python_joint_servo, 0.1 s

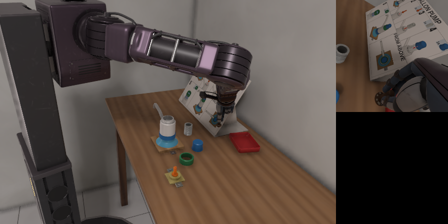R joints 83 57 -116 100 67 -24 19, 500 -196 142, 0 0 -100, 79 61 0, 3, tips 13 31 104, 20 47 105, 5 47 106, -8 36 49, -18 35 44. Torso joints 782. Base. Camera -197 -795 637, 53 71 -47, 81 -58 3
arm.servo_j([1.448, 0.990, -2.020, 1.741, 1.163, -0.415, 0.338])
arm.gripper.move(0.003)
arm.move_thumb(0.013, 0.031, 0.104)
arm.move_index(0.020, 0.047, 0.105)
arm.move_middle(0.005, 0.047, 0.106)
arm.move_ring(-0.008, 0.036, 0.049)
arm.move_little(-0.018, 0.035, 0.044)
torso.move(0.782)
base.move(0.000, 0.000, 0.000)

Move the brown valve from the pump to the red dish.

arm.servo_j([1.371, 0.885, -1.960, 1.526, 1.125, -0.411, 0.465])
arm.gripper.move(0.000)
arm.move_thumb(0.013, 0.037, 0.102)
arm.move_index(0.019, 0.043, 0.104)
arm.move_middle(0.005, 0.043, 0.104)
arm.move_ring(-0.009, 0.036, 0.049)
arm.move_little(-0.018, 0.034, 0.044)
